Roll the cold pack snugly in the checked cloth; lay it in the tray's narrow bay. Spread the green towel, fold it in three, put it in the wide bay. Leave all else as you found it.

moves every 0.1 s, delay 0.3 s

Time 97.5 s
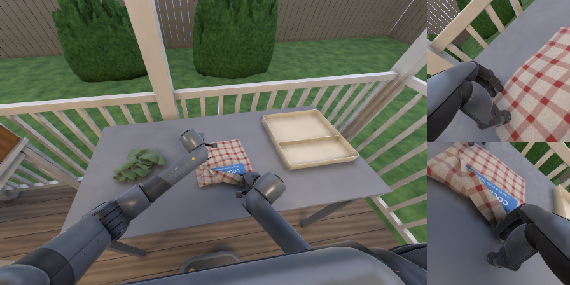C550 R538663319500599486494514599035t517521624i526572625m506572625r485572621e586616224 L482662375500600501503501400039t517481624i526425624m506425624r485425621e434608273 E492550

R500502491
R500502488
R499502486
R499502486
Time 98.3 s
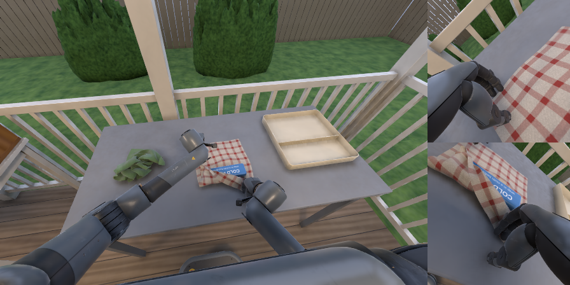C550 R538664313500599487494513599035t517521624i526572625m506572624r485572621e586614219 L482662375500600501503501400039t517481624i526425624m506425624r485425621e434608273 E492550

R500490498
R500485506501498500500
R501485512503495500500r500501500
R503491520506491501500
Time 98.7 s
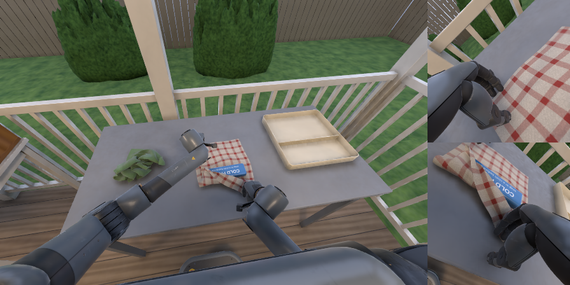C550 R538663309500599486494514599035t517521624i526572625m506573625r485572621e586612215 L482662375500600501503501400039t517481624i526425624m506425624r485425621e434608273 E492550

R503499524507489501500m500500499
R503502522507490501500i500501500
R502502517505493501500
R501501509503496501500
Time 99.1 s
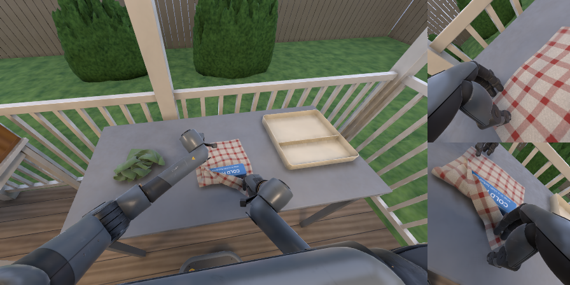C550 R538658316501600492484508598035t517521624i526572625m506573625r485573621e589613219 L482661375500600501503501400039t517481624i526425624m506425624r485425621e434608273 E492550

hold
hold
hold
R500508500
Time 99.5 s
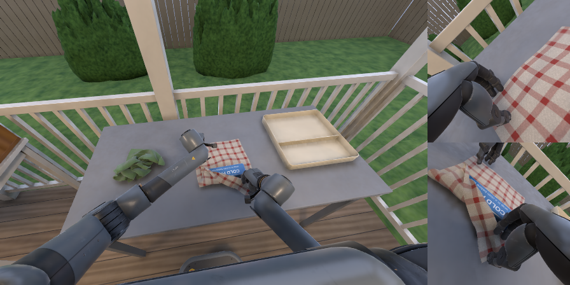C550 R539659322500600499475501597035t517521624i526573625m506573624r485573621e593612223 L481662375500600501503501400039t517481624i526425624m506425624r485425621e434608273 E492550

R500515500
R500518500
R500516500
R500510500
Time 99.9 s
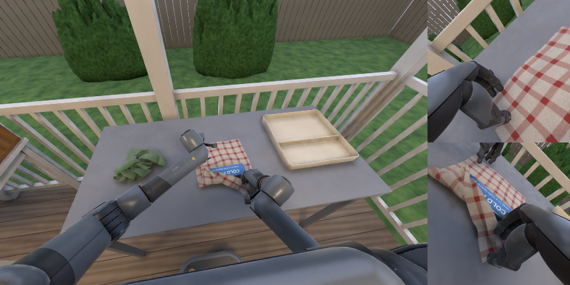C550 R539661322500600499475501597035t517521624i526573625m506573624r485573621e593612223 L481662375500600501503501400039t517481624i526425624m506425624r485425621e434608273 E492550

hold
Rm500501501
hold
R500506500t500503500i500498500m500499501r500497500
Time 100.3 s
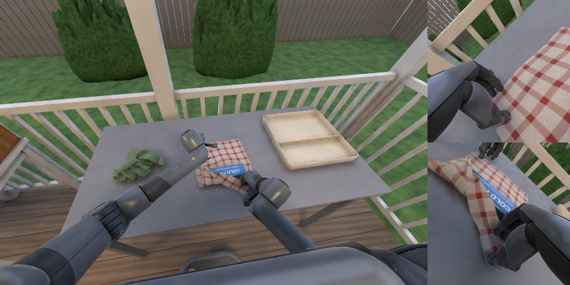C550 R539665323500600500476500597035t517521623i526572624m506573624r485573621e592613223 L482661375500600501503501400039t517481624i526425624m506425624r485425621e434608274 E492550

R500506501t500505500i500496500m500496500r500495500
R500505503r500495500
R500505503t500505500i500496500m500496500r500495500
R500505503t501505500i500496501m500496501r500495500
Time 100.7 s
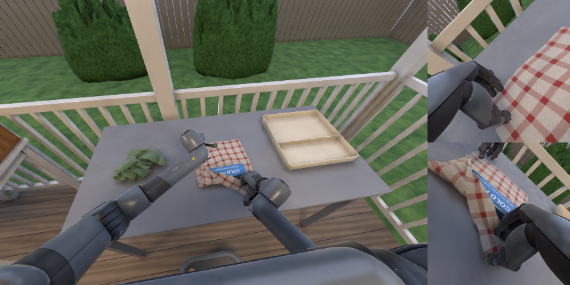C550 R539665323500600500476500597034t516521624i526571624m506571624r485571621e591613223 L482661375500600501503501400039t517481624i526425624m506425624r485425621e434608274 E492550

R500505503t501506500i500497501m500496501r500495500
R500506503i500496500m500496500r500495500
R500506503t500506500i500495500m500495500r500495500
R500506503t500506500i500495500m500496500r500495500
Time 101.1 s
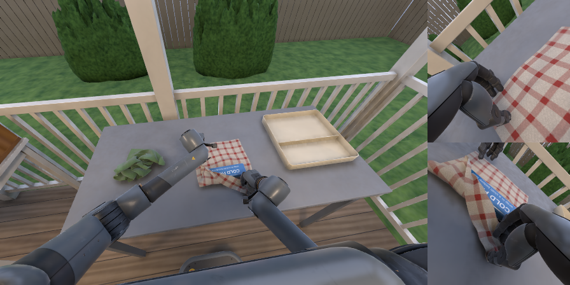C550 R538665324500600499475501597025t516524624i525565625m506565624r486565621e591613225 L482661375500600501503501400039t517481624i526425624m506425624r485425621e434608274 E492550

R500506504t501508499i500495500m500496500r500494500
R500506504t501508499i500495500m500495500r500494500
R500506503t501508499i500495500r501494500
R501506503i500495500m500496500r501494500
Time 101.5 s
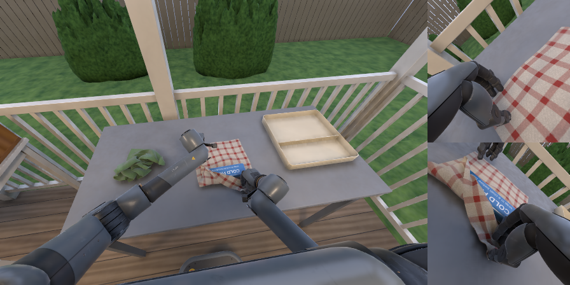C550 R538665326500600499475501597016t516527624i525560625m506560624r486559621e591614226 L482661375500600501503501400039t517481624i526425624m506425624r485425621e434608274 E492550

Rt501506500i500495500m500496500r501494500
Rt500506500i500495500m500496501
R501506500t500507499i500495499m500496500
R501505500t500503499m500495500
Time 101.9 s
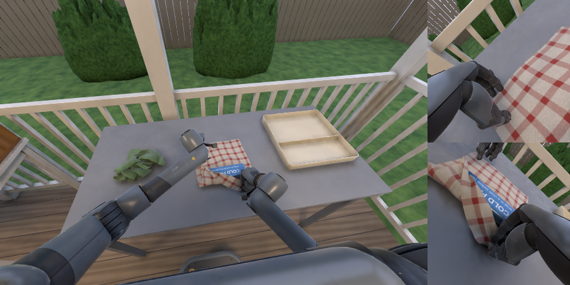C550 R538665327500600499475501597005t516532624i524553625m506554624r487551621e591614228 L482661375500600501503501400039t517481624i526425624m506425624r485425621e434608274 E492550

R501500499t501512497i500495498m500498499
R501494499t503527489i499487494m500494496
R501488499t506540480i498479489m500491493
R501486498t506542477i498477488m500488493
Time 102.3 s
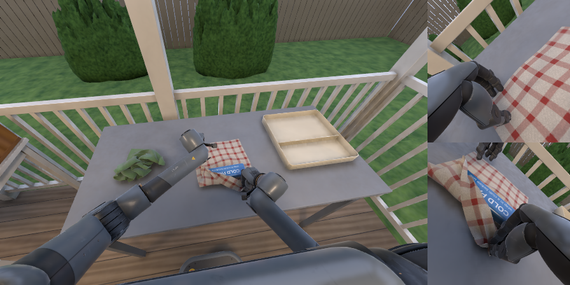C550 R538665327500600499476501597000t516534624i524550625m506550625r487548621e591614227 L482662375500600501503501400039t517481624i526425624m506425624r485425621e434608274 E492550

R501490498
hold
R500500500t507540478
Rt509534481m500486493
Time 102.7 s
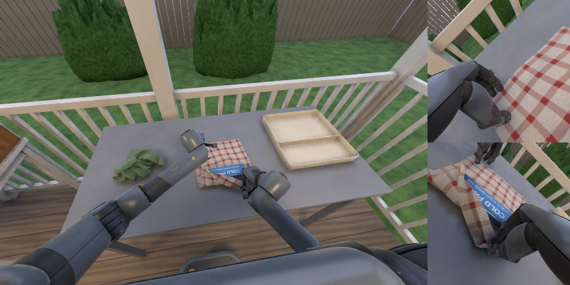C550 R538660326500600499476501597000t516537624i524549624m506553625r487548621e591614227 L482661375500600501503501400039t517481624i526425624m506425624r485425621e434608273 E492550

Rt509528483m500487493
hold
hold
Ri499486490r500504500
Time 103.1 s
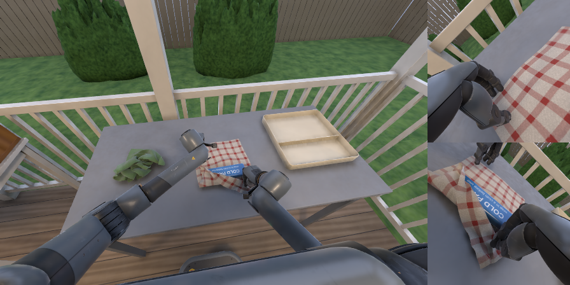C550 R538660326500600499476501597000t513548620i523543622m506552625r487548621e592614227 L481662375500600501503501400039t517481624i526425624m506425624r485425621e434608273 E492550

R500500500500502500500t508526485i499488493m500487493
R500500499500508500500t506516492i500497497m500493495r500505500
R500500497500514500500t504499500i501506501m500500498r500505500e485506493
R500499497500517500500t501483503i502518503m500509499r499511500
R500499497500518500500t502487503i501512503m500504500r500504500
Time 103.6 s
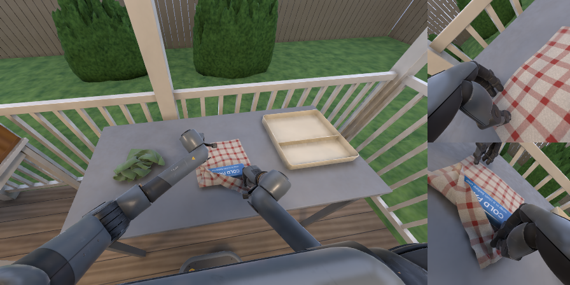C550 R538660326500600499478501598000t513549620i523544622m506553626r487551621e591614227 L481662375500600501503501400039t517481624i526425624m506425624r485425621e434608273 E492550

R500500497499518499500t501482504i501516504m500507501r499506500
R500500497499518499500t501492501i501506501m500504500
R500500498499517500500t501490501i501509500m500508500r499508500
R500500498500514500500t501488501i501512500m500511500r499510500
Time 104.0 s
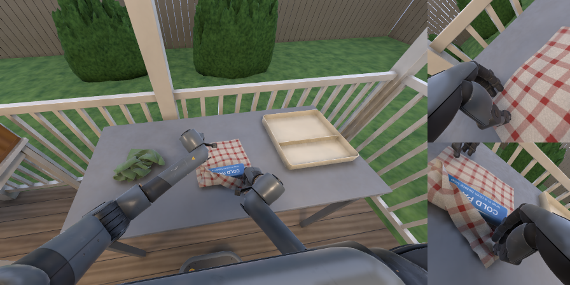C550 R538660325499600499503501600005t515537622i524558625m506560625r486559621e583617223 L482661375500600501503501400039t517481624i526425624m506425624r485425621e434608273 E492550

R500500498500508500500i501510500r499510500
R500500499t501494500
Ri500501499m500502499
hold
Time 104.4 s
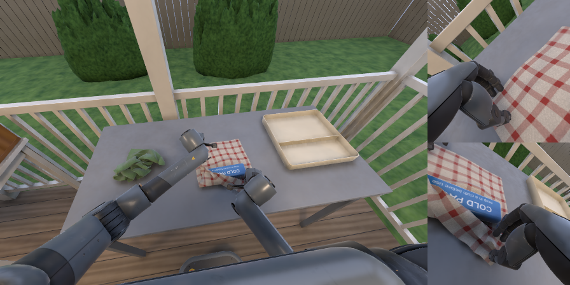C550 R538659324499600498526502597030t515524623i526571625m506570625r485569621e574619221 L482661375500600501503501400039t517481624i526425624m506425624r485425621e434608273 E492550

R500502500t501500500m500499499
R500509501i500499500m500499500
R500515501t500501500i500500501m500500501r500499500
R500517501t500507500i500497500m500499500
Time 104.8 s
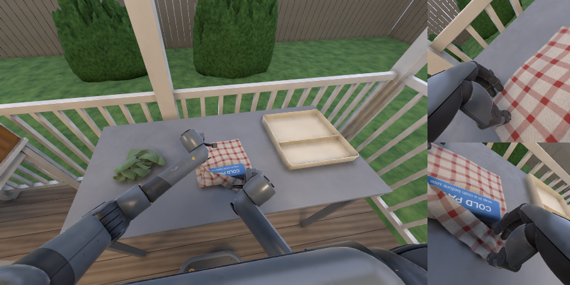C550 R538660324499600498526502596036t516520623i526573624m506573624r485573621e573619221 L481661375500600501503501400039t517481624i526425624m506425624r485425621e434608273 E492550

R501515501t500501500i500499500r500498500
R501510499r500499500
hold
R500509498i500502501m500501501r500501500
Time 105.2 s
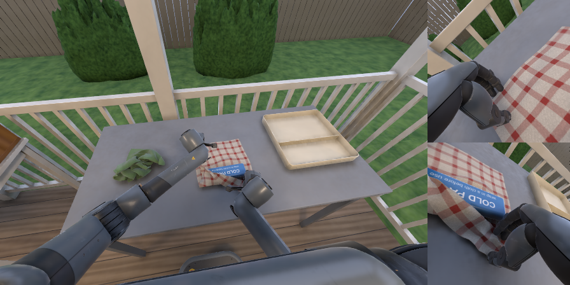C550 R538665325499600499526501597031t517524623i526571624m506571624r485572621e573619221 L482661375500600501503501400039t517481624i526425624m506425624r485425621e434608273 E492550

Rm500501501
R500509499t500503501i500498501m500498501r500495500
R501508500t500504500i500497500m500496500
R501508502t500505500i500496500r500494500
R501508502t500506499i500496500m500496500r500494500
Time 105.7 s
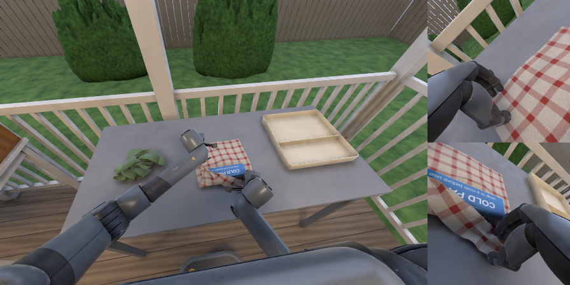C550 R538665325499600500526500597032t517522623i526570624m506571624r485572621e573619221 L482661375500600501503501400039t517481624i526425624m506425624r485425621e434608274 E492550

R502508502t500505500m500496501r500494500
R502508501t500505500i500498501m500497501r501494500
R501508501t500504500i500498501m500496501r501494500
R502508502t500505500i500497501m500496501r501494500
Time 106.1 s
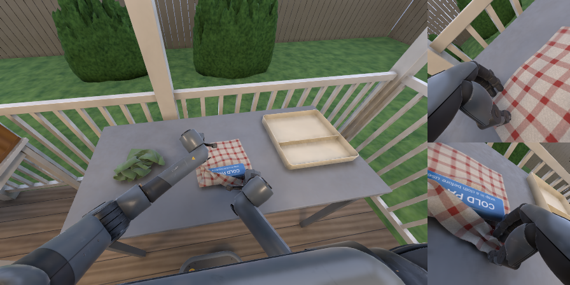C550 R539665326499600500526500596024t517525624i525566624m506566624r486565621e573620222 L482661375500600501503501400039t517481624i526425624m506425624r485425621e434608274 E492550

R502508502t500505500i500497501m500496501r501494500
R502508501t500505500i500497501m500496501r501494500
R502508501t500506499i500497500m500496500r501494499
R502508501t500507499i500496500m500495500r501494499
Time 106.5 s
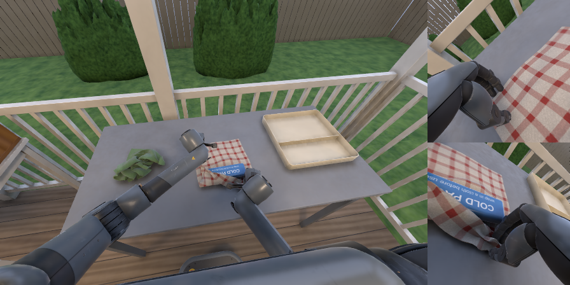C550 R539665328499600500526501597013t516530624i525560624m506560624r487557621e573620224 L482661375500600501503501400039t517481624i526425624m506425624r485425621e434608274 E492550

Ri500497501m500496501
Rt501506500i500497501m500496501
Rt501506500i500496500
Rt501505498i500498499m500498499
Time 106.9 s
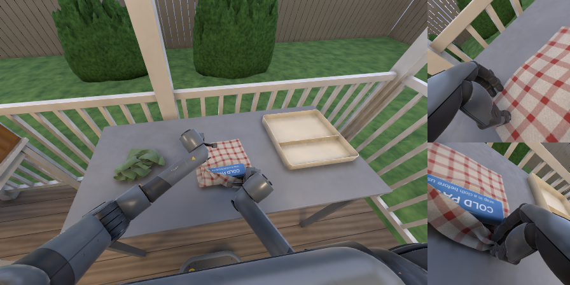C550 R539665329499600499526501597002t516535624i524554624m506553624r487549621e573620225 L482661375500600501503501400039t517481624i526425624m506425624r485425621e434608274 E492550

R501507497t502522492i499488496m500493497
R501501497t505536483i498480491m500488494
R502494496t506543477i498476488m500486493
R501487497i498477488
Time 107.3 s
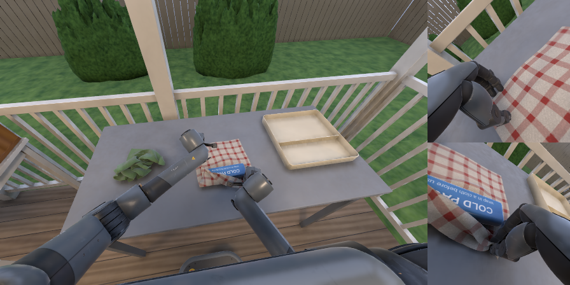C550 R539665329499600499526501597000t517535625i524551625m506552625r487548621e573620225 L482661375500600501503501400039t517481624i526425624m506425624r485425621e434608274 E492550

R501485498t507542477m500485492
R500491499t508542477
Rm500484492
hold
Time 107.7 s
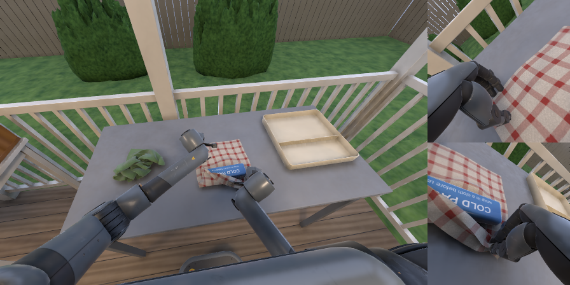C550 R540662328499600498526502596000t515537624i524549624m506553626r487548621e573620224 L481661375500600501503501400039t517481624i526425624m506425624r485425621e434608273 E492550

Rm500483491
hold
hold
hold
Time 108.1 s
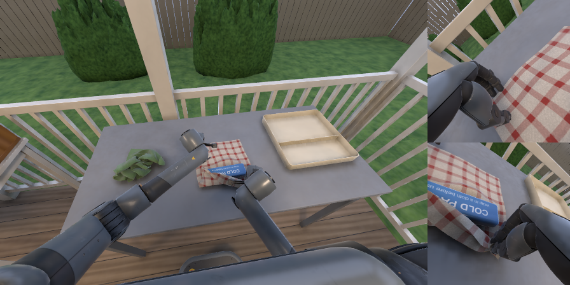C550 R540660328499600498526502597000t515538624i524549625m506553626r487548621e573620224 L482661375500600501503501400039t517481624i526425624m506425624r485425621e434608273 E492550

R501497502500498500500
R501492504500495500500
R502485509500490500500e514499512
R502481514500486500500e519499518
R502482519500484500500i498477487
R501486523501484500500
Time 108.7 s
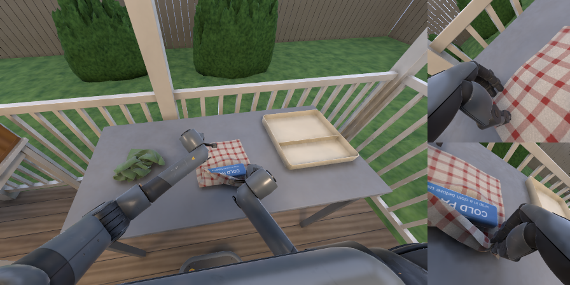C550 R540658328499600498523502597000t515538624i524549625m506553626r487548621e574620225 L482661375500600501503501400039t517481624i526425624m506425624r485425621e434608273 E492550

R500492524503484500500
R499499524505484500500
R498505521507485501500
R498509519508487502500
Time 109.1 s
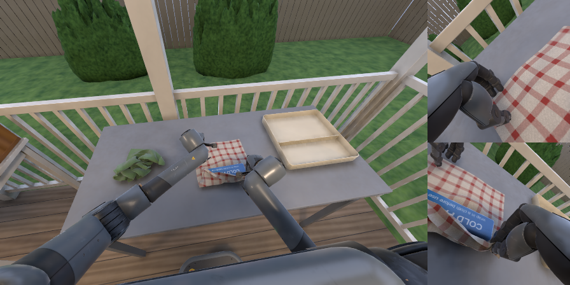C550 R540651336500600498501502600000t514538624i524549625m506553626r487548621e581620234 L481661375500600501503501400039t517481624i526425624m506425624r485425621e434608273 E492550

R498511515508489502500
R498511511507492502500i498477488m500483491
R498507506505496502500t507532485i499484492m500488493r500502501
R499503504502499501500t504516495i500495497m500495496r500504500
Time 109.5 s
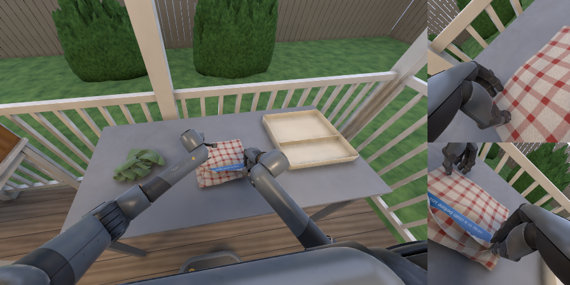C550 R540653347498600508477492597000t514538624i524549624m506553626r487548621e588618240 L481661375500600501503501400039t517481624i526425624m506425624r485425621e434608273 E492550

R499501503t503497499i501510500m500506498r499508500
R499500503t503501500i500504500m500500498r500505500
R498500505t503494500i501509500m500505499r499508500
R498500508i500505500m500503499r500505500
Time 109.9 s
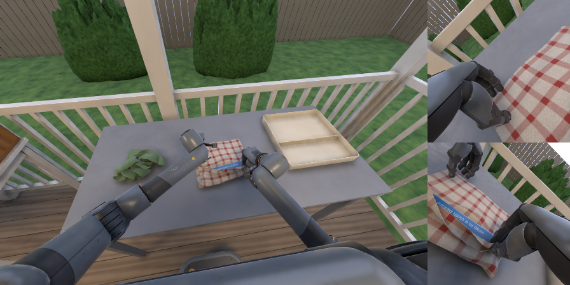C550 R539656350496599513472486595000t514539624i524551625m506555626r487550621e588617241 L481661375500600501503501400039t517481624i526425624m506425624r485425621e434608273 E492550

R496500515t500491500i501508500m500508500r499509500
R494500523t500497500i500502500m500503500r500503500
R492501527t499494500i501505500m500506500r499506500
R491501530499499500500t500498500i500503500m500503500r500503500
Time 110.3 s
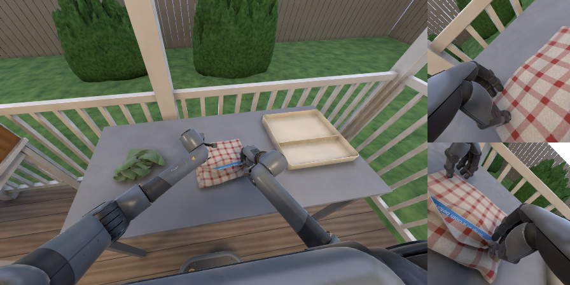C550 R538656352496599513472486595008t517535623i525559624m506559624r486558621e587618243 L481661375500600501503501400039t517481624i526425624m506425624r485425621e434608273 E492550

R488503536497496499500t500493500i501507500m500507500r499507500
R484505542496493498500t500497500i500503500m500502500r500503500
R482506545495491498500t500493500i501507500m500507500r499507500
R482507543494491498500t500497500i500503500m500502500r500503500
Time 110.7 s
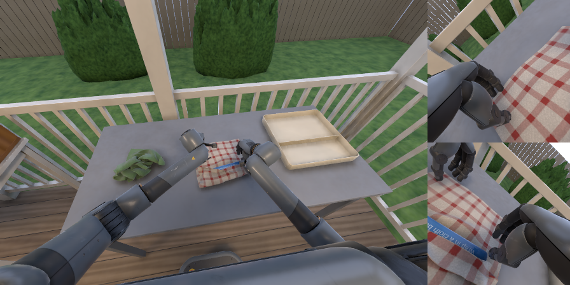C550 R535656365496599512471487595020t517528623i525565624m506566624r486565621e583618259 L482661375500600501503501400039t517481624i526425624m506425624r485425621e434608273 E492550

R486505533496493498500t500494500i501506500m500506500r499506500
R491502521498495499500
R496501509
hold
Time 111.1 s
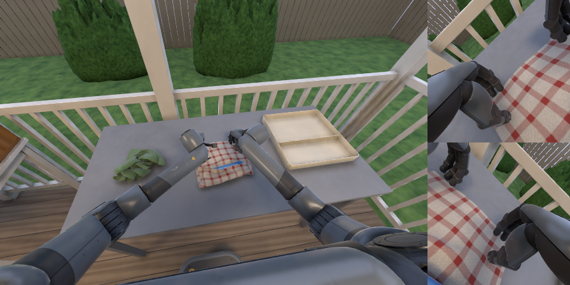C550 R528659381498600504460495592032t517523623i526571624m506571624r485571621e578614276 L482661375500600501503501400039t517481624i526425624m506425624r485425621e434608273 E492550

R500500500500500500500
hold
hold
R500507500 L500507500
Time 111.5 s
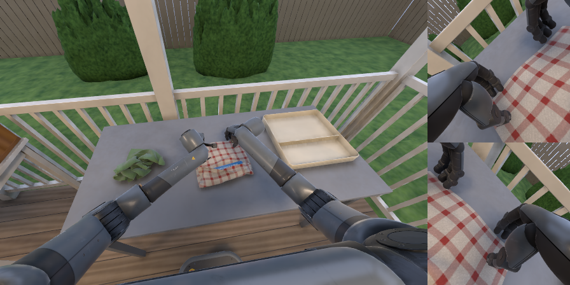C550 R526660387499600502456498590039t517519623i526575624m506575624r485575621e575611283 L482661375500600501503501400039t517481624i526425624m506425624r485425621e434608273 E492550

R500514500 L500513500
R500517500499500499500 L500517500
R500515501 L500516500
R499509501 L500510499
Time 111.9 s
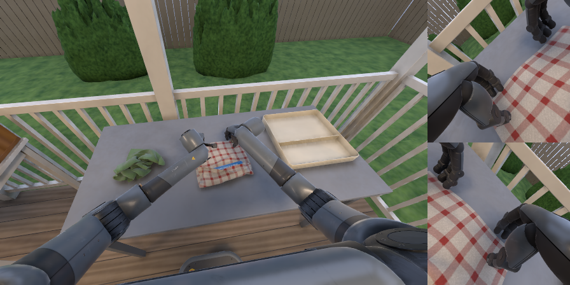C550 R526661387499600502456498590040t517519623i526575624m506575624r485575621e575611283 L482662375500600501503501400039t517481624i526425624m506425624r485425621e434608273 E492550

L499510499
hold
Lt501502500
Lt502502501
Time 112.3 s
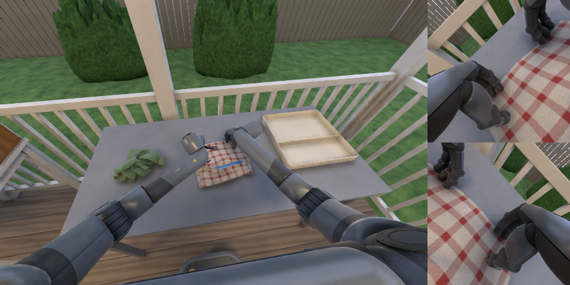C550 R526665388500600501456499590040t516518623i526575624m506575624r485575621e573611286 L482666376500600501503501400038t516480623i526425624m506425624r485425621e436609275 E492550

R501507500 L498508500
Rt501503501i500498501m500498501r500498500 L498506500t501499501i500502500m500502500r500503500
R502506498t501505500i500496500m500496500r500495500 L499506498t501496500i500504500m500504500r500505500
R502507496i500495500m500495500 L499506497m500504500
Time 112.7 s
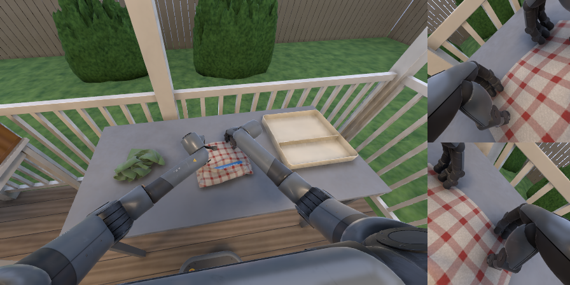C550 R526665388500600501456499590040t516518623i526575624m506575624r485575621e573611286 L482666376500600501503501400039t516480623i526425624m506425624r485425621e436609275 E492550

R502507496t501505500i499494500m500495500r500495500 L499506496t501496500i500504500m500504500r500505500
R502507497m500495500r500495500 L499506497i500504500m500504500r500505500
R503507497t501503500i499494500m500495500r500495500 L499505497t501498500i500504500m500504500r500505500
R503507496t501504500i499494499m500495500r500495500 L499505497t500498500i500504500m500504500r500505500
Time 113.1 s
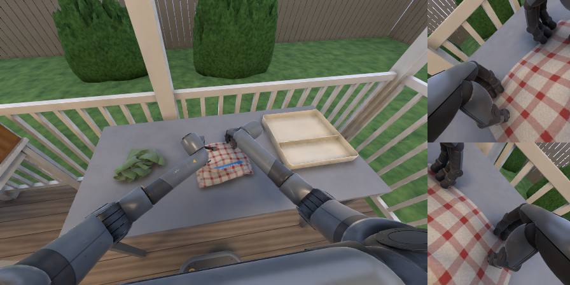C550 R526664387500600501456499590031t516522623i526570625m506570624r485570621e574611284 L482666374500600501503501400030t516476623i526429624m506430624r485430621e435609273 E492550

R503507496i499493499m500495500r500495500 L499505497t500499501i500504500m500504500r500505500
R503507496t501503501m500495500r500495500 L499505496t500499501i500504500m500504500r500505500
R503507496t501503500i500496500m500495500r500495500 L499505496t501499501i500504500m500504500r500505500
R503507496t501503500i500496500m500495500r500495500 L499505496t500499501i500505500m500504500r500505500
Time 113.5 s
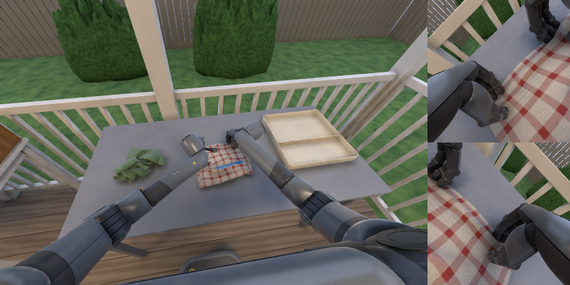C550 R527664385499600501456498590021t516527623i525564624m506564624r486564621e575612283 L482666373500600501503501400021t516472623i525434625m506434624r486436621e434610272 E492550

R502507496t501503500i500496500m500495500r500495500 L499505496t500499501i500505500m500504500r500505500
R503506496i500496500m500495500r500495500 L499505496t500498501i499506500m500504500r500505500
R503506496t500502501i500496500m500495500r500495500 Lt500498500i499506499m500505500r500505500
R503506497t500502501i500496500m500495500r500495500 L498506497t500497500i499507499m500505500r500505500
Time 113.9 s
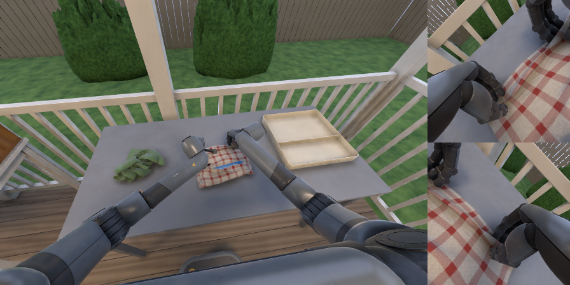C550 R527665384499600502456498590010t516532623i525559624m506557624r486557621e576612281 L482666371500600502503502400012t516467623i525438625m506439624r487443621e434611270 E492550

Rt500503501i500495500m500495500r500495500 Lt500496500i499507499m500505500r500505500
R503507499t500504500i500495500m500495500r500495500 Lm500505500r500505500
Rt500505500i499494500m500495500 Lt500497500i500505500m500505500
R503506499t500506500i499493499m500498500 L498505500t500496500i500504500m500500499
